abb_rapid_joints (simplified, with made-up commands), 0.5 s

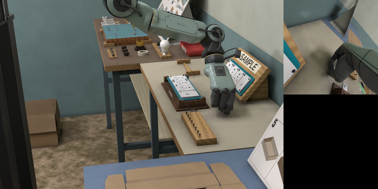R joints -18 31 40 -37 -80 101, 634 50 0, -8 -2 -100, 26 -97 0, 0, tips 22 49 129, 25 63 131, 9 54 78, -13 50 69. Torso joints 794. Base. Camera 528 -1388 619, -10 93 -36, 99 9 -4
MoveAbsJ [-17.8,30.6,40.3,-37.2,-80.3,100.8], v10, fine, tool0;
g_MoveTo 0.0;
Set_thumb [22.2,49.0,128.7];
Set_index [25.1,63.0,130.6];
Set_middle [8.6,53.5,78.2];
Set_ring [-13.3,50.5,68.9];
Set_torso [794.0];
Set_base [0.0,0.0,0.0];

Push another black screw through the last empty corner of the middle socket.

Set_thumb [22.2,47.9,128.7];
Set_index [25.1,64.0,130.6];
Set_middle [8.6,53.0,78.4];
Set_ring [-13.3,50.1,69.3];
Set_base [0.1,0.0,0.0];
